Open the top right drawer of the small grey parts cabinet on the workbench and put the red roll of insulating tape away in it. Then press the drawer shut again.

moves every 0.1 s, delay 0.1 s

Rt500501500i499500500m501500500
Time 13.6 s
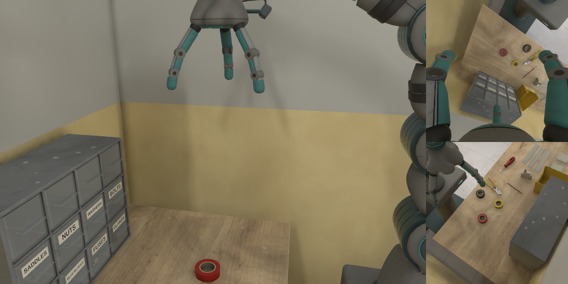C519 R508526438500600500478500403184t500394679i591553679m409553679e595500395

R499501500500501501500t500512500i490494500m510494500
R498503500501503503500
R495506501501506505500t500510499i491495499m509495499
R492510501502509509500t500507499i491495499m509495499
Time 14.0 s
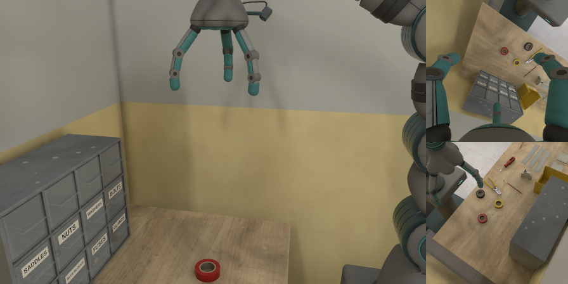C519 R507527438497600501474500403169t500406679i582547679m418547679e597500394

R490513501502511512500t500506500i490494500m510494500
R489513501502512513500t500506500i490494500m510494500
R487515502501513514500t500506500i489494500m511494500
R487515502501513514500t500507500i490494500m510494500
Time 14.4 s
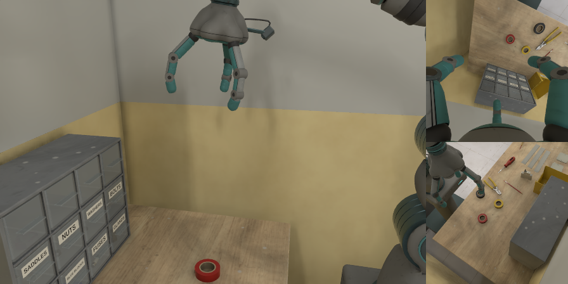C519 R502533439481598505459497409146t500414679i570541679m430541679e605499392

R488515502500513514500t500508500i490494500m510494500
R488516501499513515500t500508500i490494500m510494500
R488515501499512515500t500509500i490494500m510494500
R488515501498512515500t500509500i490494500m510494500
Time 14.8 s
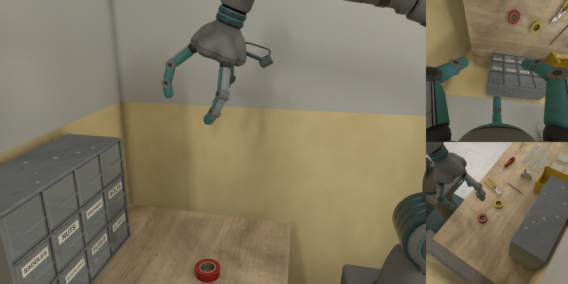C519 R495540440461592510443485419121t500423679i558534679m442533679e616500389

R488515502497512515500t500509500i490494500m510494500
R488515502497511516500t500509500i490494500m510494500
R488516501496511516500t500511500i490494500m510494500
R488515501496511516500t500512500i489494500m511494500
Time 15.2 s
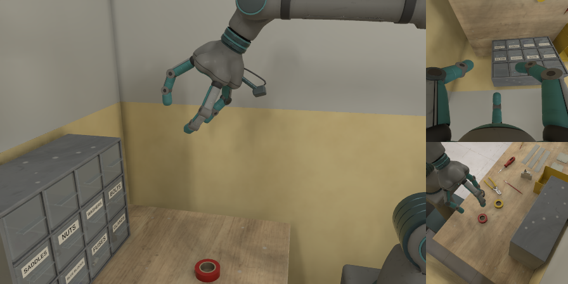C519 R489546441444581515435468431095t500435679i546527679m454527679e625501387

R488516502495510515500t500512500i489494500m511494500
R488516501494509515500t500512500i489494500m511494500
R487517501494509516500t500512500i489494500m511494500
R487516502494509516500t500512500i489494500m511494500
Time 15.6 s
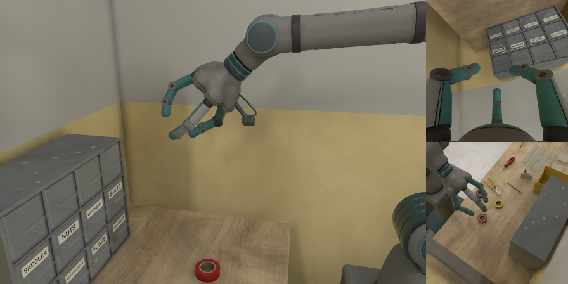C519 R483553441429568518435447445065t500450679i534519679m466519679e631503385

R488516502493508516500t500512500i489494500m511494500
R488516502493507517500t500512500i495497500m505497500
R487516502492507516500t500512500i495497500m505497500
R487516501492507516500t500512500
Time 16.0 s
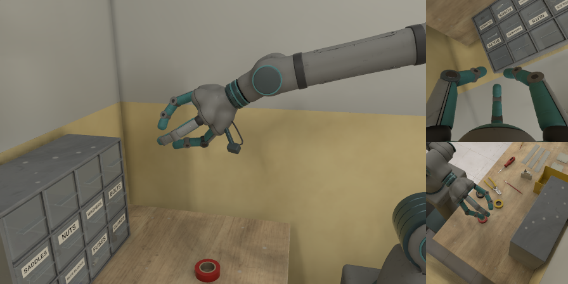C519 R477560442417551521445427460039t500465679i523514679m477514679e632504385

R487516501492506516500t500503499i493496498m507496498
R487517502491505517500t500509495i485491491m515491491
R487517503491504517500t500503499i496497498m504498498
R487517502491503516500t500509497i493496496m507496496
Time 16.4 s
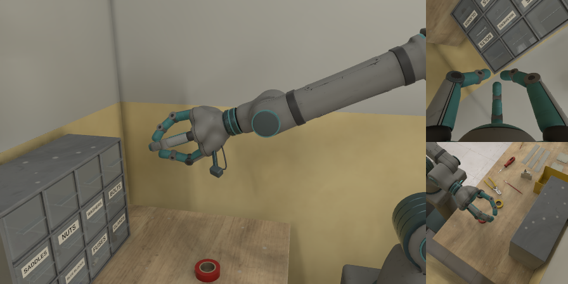C519 R471566443408533523462411475016t500476676i513508675m487508675e628504386

R487517501491503516500t500511496i491495495m509495495
R487517502490502517500t500498503i508505504m492504504
R487515502491501516500t500494504
R488514502491500515500
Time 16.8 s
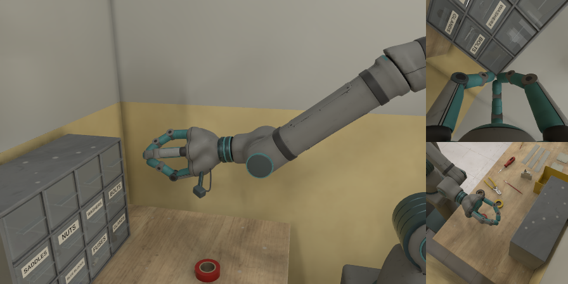C519 R465573444404514523484402490012t500481676i512507675m487507675e615503389

R491511501493500512500i505503502m495503502
R494508501496500508500
R497503500498500505500
hold
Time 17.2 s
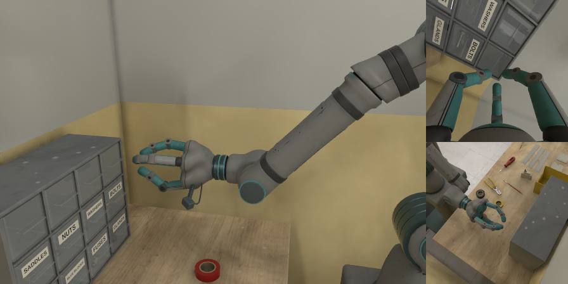C519 R461577444403500522500400500028t500476679i521512679m479512679e601505393

R500500500
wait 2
R499500500t500501500i499499500m501500500
R495500501t500502499i497498498m504498498
R490500502t500501500i499500500m501500500
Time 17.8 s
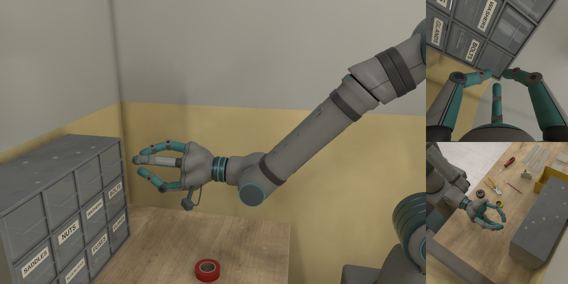C519 R461577444403500522500400500028t500476679i521512679m479512679e600505393

R482500504
R474499506
R473501506
R477501505
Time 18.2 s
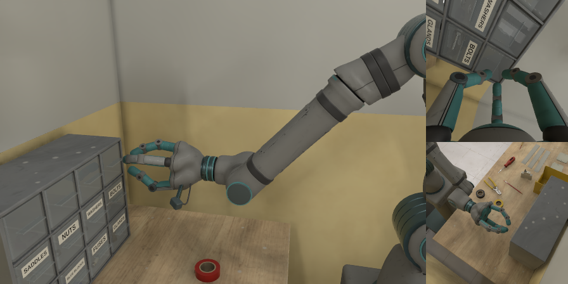C519 R453577446403500522500400500026t500477679i520512679m481511679e593506395

R483501504
R489501503
R495500502
hold
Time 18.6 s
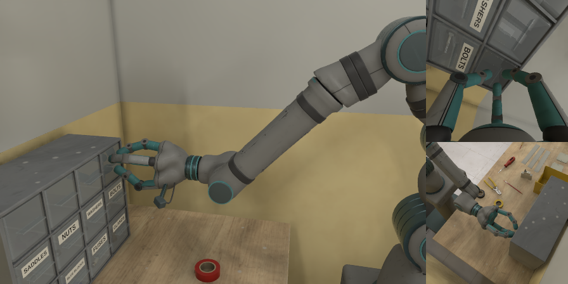C519 R445578448403500522500400500026t500477679i520512679m481512679e586507396

hold
hold
Rt500504500i496497500m504498500
hold
Rt500505500i496497500m504497500
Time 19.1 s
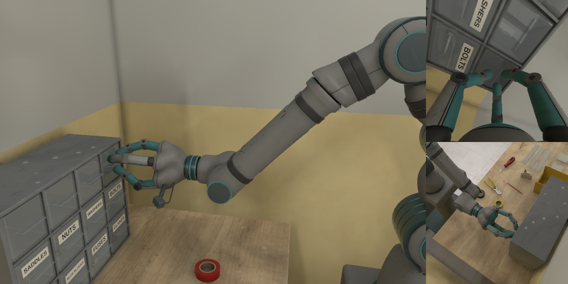C519 R445578448403500522500400500022t500479679i518511679m482511679e586508397

Rt500505500i496497500m504497500
Rt500504500i496497500m504497500
Rt500505500i495497500m504497500
Rt500505500i495497500m505497500
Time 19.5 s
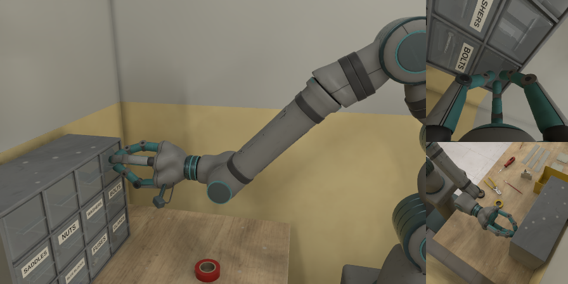C519 R445578448403500522500400500011t500485679i513507679m487508679e586508397

Rt500499500i495498500m505498500
Rt500499500i495497500m503499500
Rt500502499
Rt500512495i488493492m512493492
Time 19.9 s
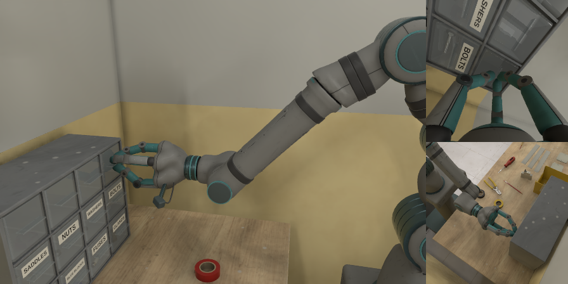C519 R445578448403500522500400500005t500484679i509505680m490506680e586508397

Rt500522488i477487481m523486482
Rt500527483i470482472m531482473
Rm529483474
R503499499m529483475
R509499497i471483474
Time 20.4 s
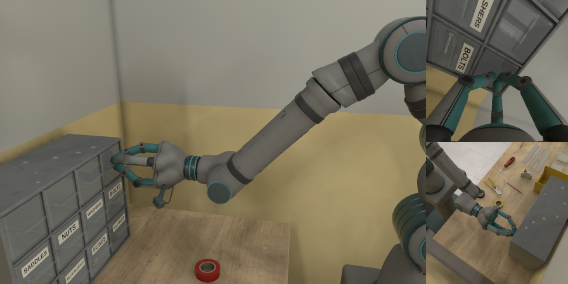C519 R445578448403500522500400500000t500488678i506504678m493505678e586508397

R519499495
R530499493
R537499491
R540499490
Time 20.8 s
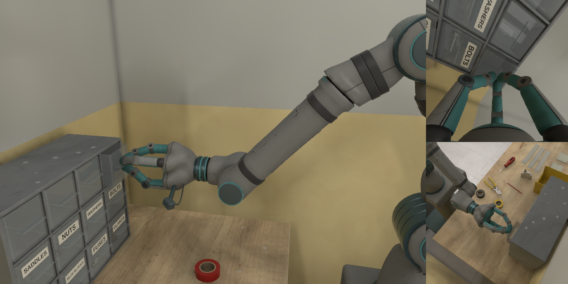C519 R453578446403500523500400500000t500488678i506504678m493505678e593506395

R540499490
R537499491
R528499493
R518500496
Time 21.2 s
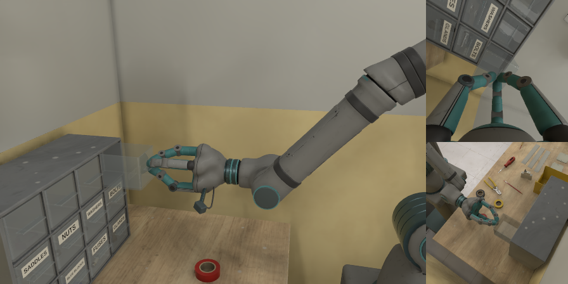C519 R470578442403500523500400500000t500488678i506504678m493505678e609505391

R510500497
hold
hold
hold
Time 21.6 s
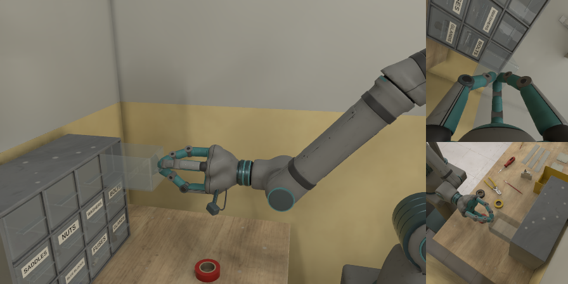C519 R475578441403500523500400500000t500488678i506505678m493505678e613505390

R505499499499500498500t500513493i484491489m516491489
R511499497499500495500t500501500i499500500m501500500
R520499495498500491500t500498500i502501500m498501500e542506489
R526499494497501487500t500497499i503502500m497502500e555511486
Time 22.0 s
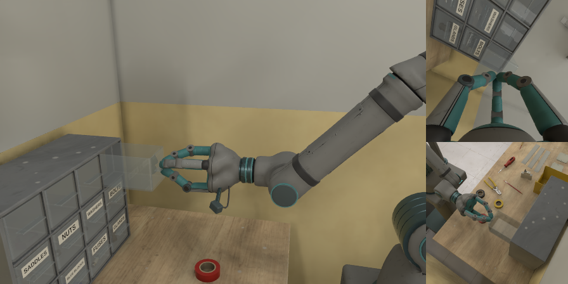C519 R478578440403505522495400501001t500488679i507505679m492505678e617505389

R519500496496501485500t500488500i511507500m490506500e547512489
R511502497495501484500t500488500i513508500m488507500e532511493
R505504499494501483500m489506501e519507496
R502504499494501482500
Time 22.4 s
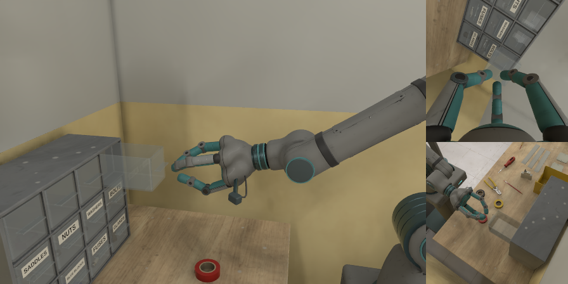C519 R485579439407527523473404507024t500476679i518511678m482510678e637509384

R501505499494500482500i503501501m497502501e501500500
R501505499494500482500e495499501
R503507500494501481500i501500500
R503509499494501481500
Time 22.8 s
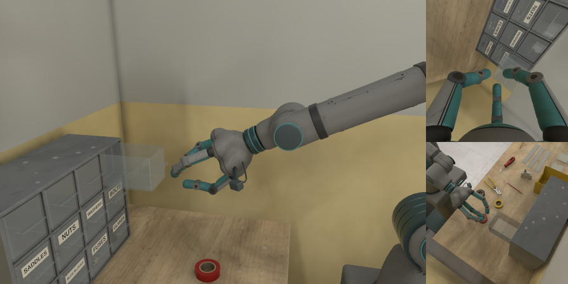C519 R487582438418553520449415516032t500474679i522513679m478513679e638510384

R504512498495501482500
R505515496495501482500
R507517495494500482500
R509520495494500482500
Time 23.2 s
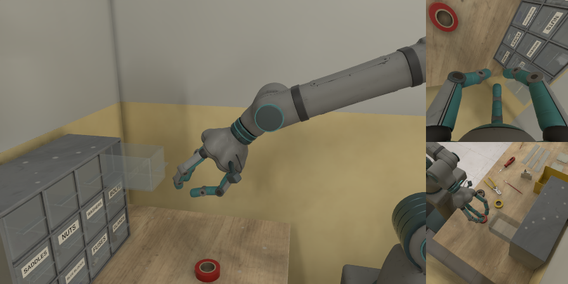C519 R489589437436575516428434523032t500474679i522513679m478513679e631507386

R510524494495500482500
R511527492495500482500
R512530491495500482500
R513532491495500482500
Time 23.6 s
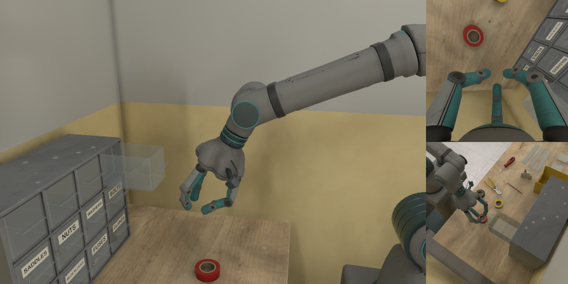C519 R495601434459591509414458527032t500474679i522513679m478513679e620504388

R515533490496500481500
R515533490496500482500
R513532491496500483500
R512529492497500485500
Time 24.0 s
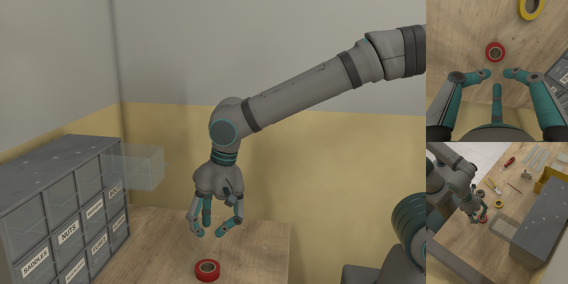C519 R503617429488599502405488529032t500474679i522513679m478513679e603504392

R509521494498500489500
R505512496498500493500
R502505498
hold
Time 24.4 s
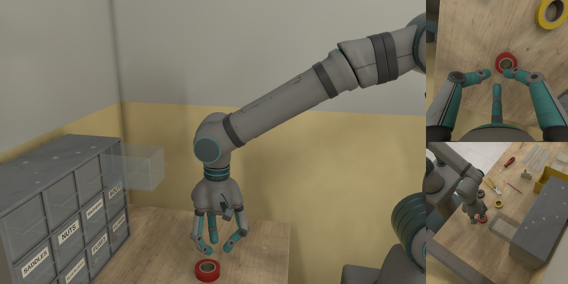C519 R506624427500600500404500529032t500474679i522513679m478513679e596505393

hold
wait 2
R500504501
R499510501
R499517501
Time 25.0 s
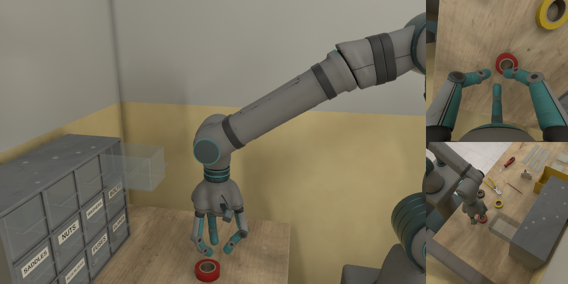C519 R506625427500600500404500529032t500474679i522513679m478513679e596505393

R498520501
R499519501
R500515501
R500511500
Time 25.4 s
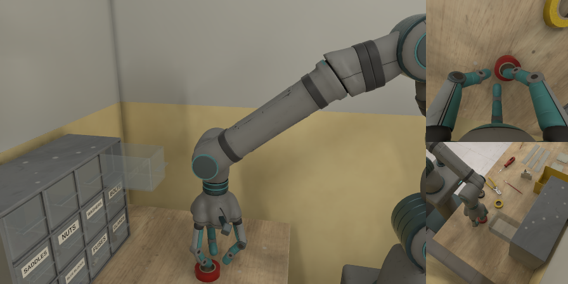C519 R506633427500600500404500529032t500474679i522513679m478513679e591506394

R500508500
R500505500
hold
hold
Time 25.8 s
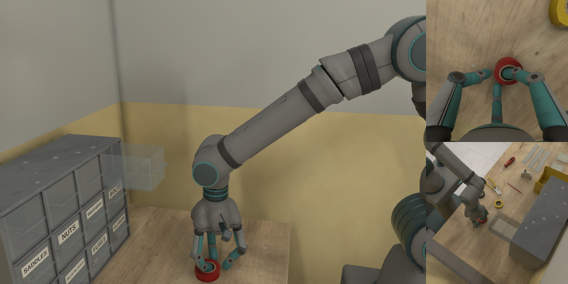C519 R506636427500600500404500529032t500474679i522513679m478513679e589507394

hold
Rt500509502i493496501m493504499
hold
Rt500509501i493496500m493504499
Rt500510498m490505500
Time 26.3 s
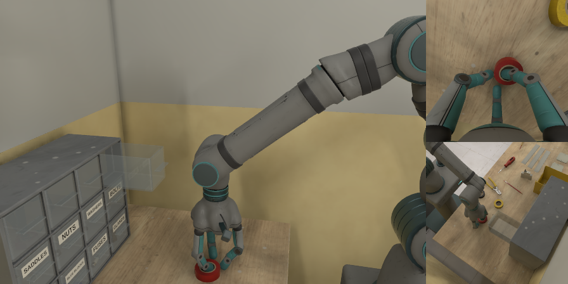C519 R506636427500600500404500529027t500482681i517510680m473516678e589507394

Rt500511497m490506501
Rt500515495i497497498m491505501
Rt500516494i496495497
Rt500516493i494491496
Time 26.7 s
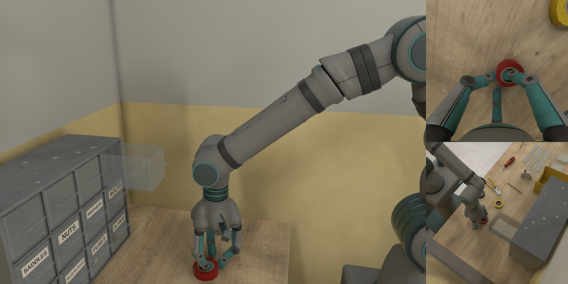C519 R506636427500600500404500529029t500490680i516513680m463522679e589507394

Rt500513492i493486494
Rt500510492i492481492
hold
hold
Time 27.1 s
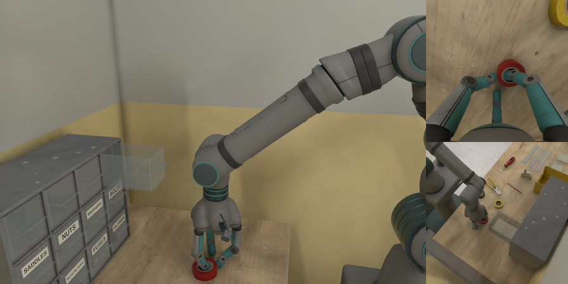C519 R506636427500600500404500529029t500492678i517512680m461522679e589507394

R500494500
R500486500
R499474500
R498463501
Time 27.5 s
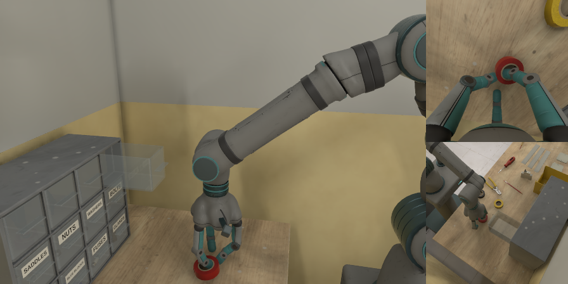C519 R506632427500600500404500529030t500492678i519510681m461522679e591506394

R495454502
R493451504500500500500
R491449505500500501500
R491449505
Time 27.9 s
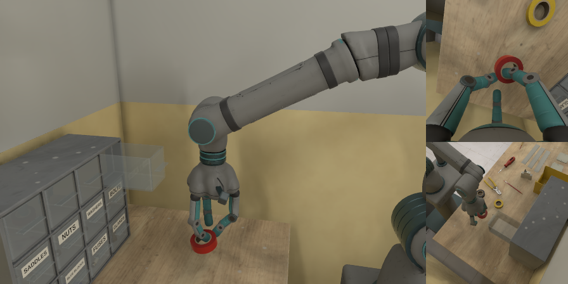C519 R503612428499600500404499529030t500493677i521509681m461522679e597504393

R491449504
R490450504500500500500
R490449505501500501500
R490449506
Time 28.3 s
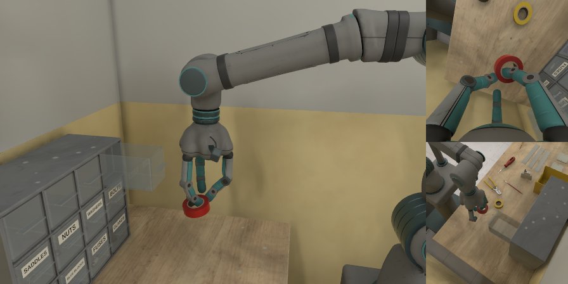C519 R499589430498600500404498529030t500493677i521509681m461522679e600503393

R488450506500500501500
R484452508
R479455511500500501500
R473460514500500501500
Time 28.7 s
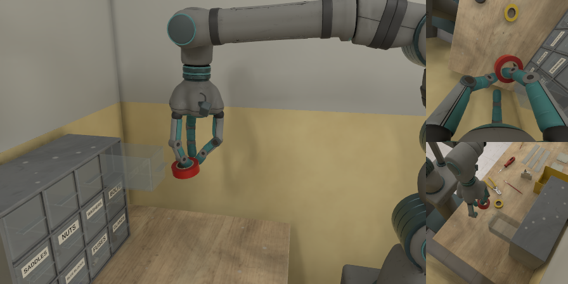C519 R493567434496600501404496529030t500493677i521508681m461522679e597502394

R466468517500500501500
R460477520501500502500
R457487522
R456495523500500502500
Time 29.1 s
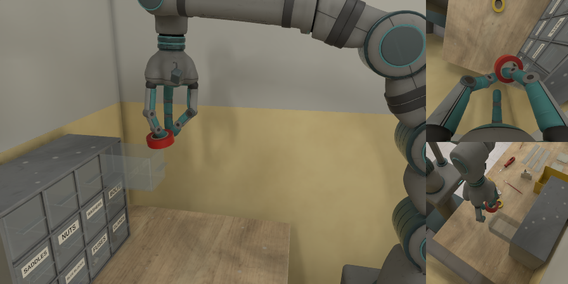C519 R477554441494600502405494529030t500493677i521508681m461522679e580505398

R458504522500500502500
R462507519
R472507514
R483505509501500502500
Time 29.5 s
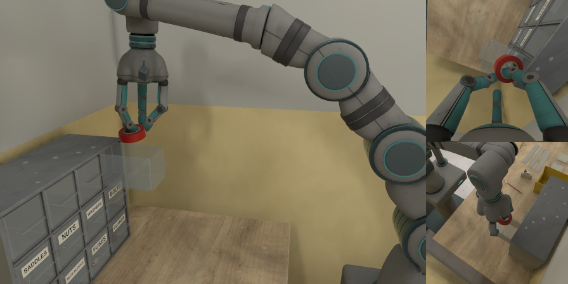C519 R460555450493600501405493529030t500493677i521508681m461522679e559516405

R492501504
hold
hold
hold
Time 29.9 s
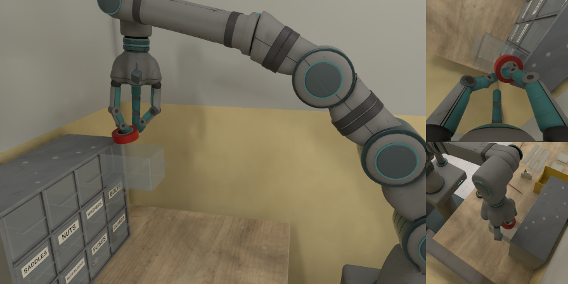C519 R457556452491600502405491529030t500493677i521508681m461522679e554519406

R500505501
R499512501
R499521502
R498526502
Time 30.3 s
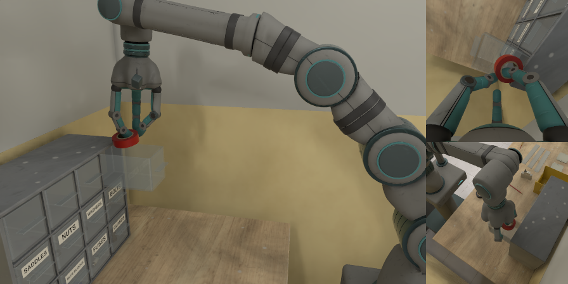C519 R456560452491600502405491529030t500493677i521508681m461522679e555519406

R497527502
R495524501
R494522501
R493521501
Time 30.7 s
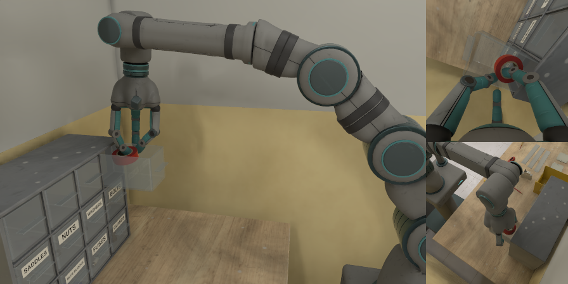C519 R454572453491600502405491529030t500493677i521508681m461522679e556519406

R495518501
R497516500
R498514500
R499512500
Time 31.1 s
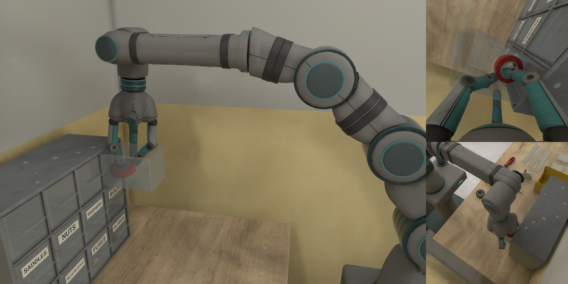C519 R453579453491600502405491529030t500493677i521508681m461522679e555520406

R500511500
R500509500
hold
R500501500
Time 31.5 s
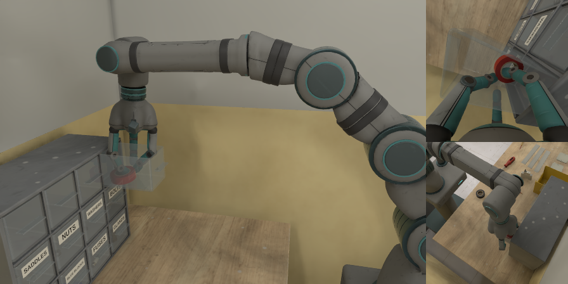C519 R452584453491600502405491529030t500493677i522508681m461522679e555520406

hold
hold
Rt500490500i497505497
Rt500491499i497509498
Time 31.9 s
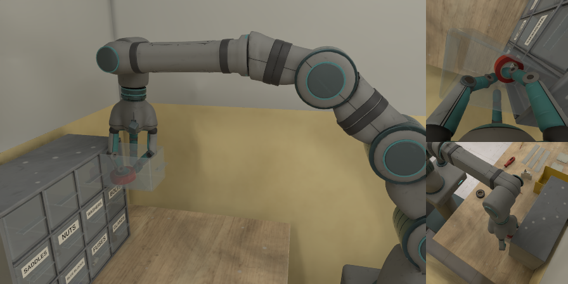C519 R452584453491600502405491529030t500493677i522508681m461522679e556520406

Rt500491499i497512498
Rt500490499i497508498
Rt500494502i500498500
Rt500498502i501491500
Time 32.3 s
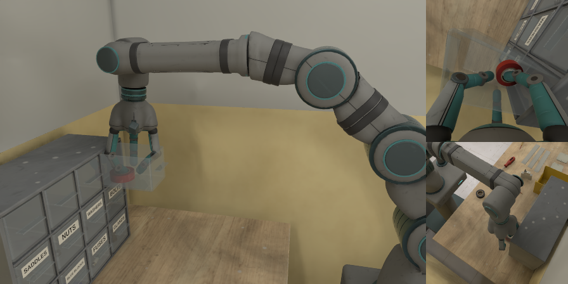C519 R452584453491600502405491529039t500482675i517517678m461522679e556520406

Rt500501504i503487501
Rt500502503i501492501
Rt500501501i500500501
Ri498506500
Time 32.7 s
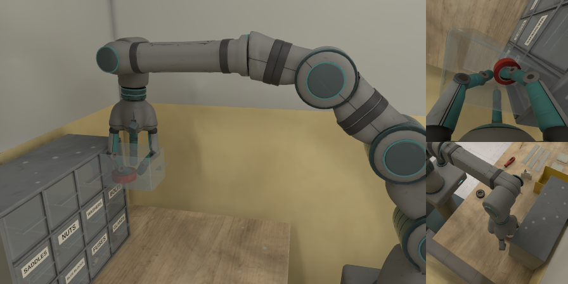C519 R452584453491600502405491529037t500481680i520506679m461522679e556520406

Rt500501497i498508499
Rt500500499i499503500
R500499500i501500500
R500493500i501498500
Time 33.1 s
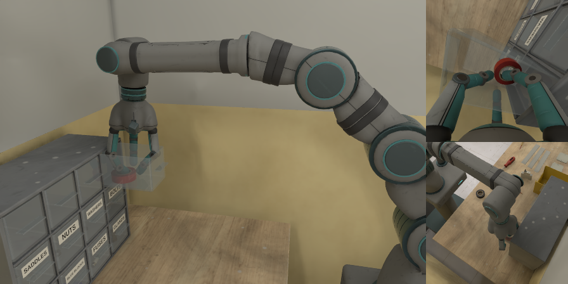C519 R452584453491600502405491529037t500482678i518513679m461522679e555520406

R501486500
R501479500
R502473500
R504463499
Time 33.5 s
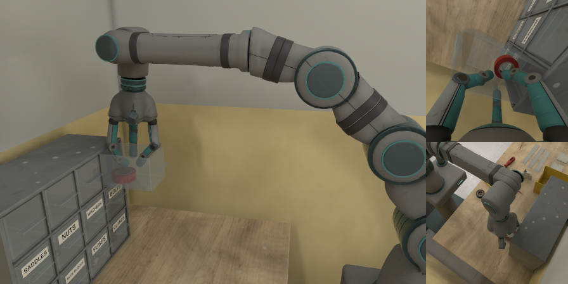C519 R453577453491600502405491529037t500481678i519511679m461522679e555520406

R507456499
R511461497500501502500
R516472496500501505500
R520483496501502508500
